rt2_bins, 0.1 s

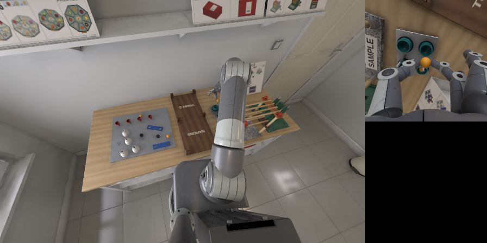R 717 -218 142, 0 0 -100, 88 47 0, 23, tips 0 -26 175, 30 95 176, 0 21 178, -30 95 176. Base. Head -5 57. Camera 10 151 923, 54 -4 -84, -8 -100 0

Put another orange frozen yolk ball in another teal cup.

0 129 129 121 128 128 128 241 128 128 128 128 128 128 128 128 128 128 128 128 128 128 128 128 128
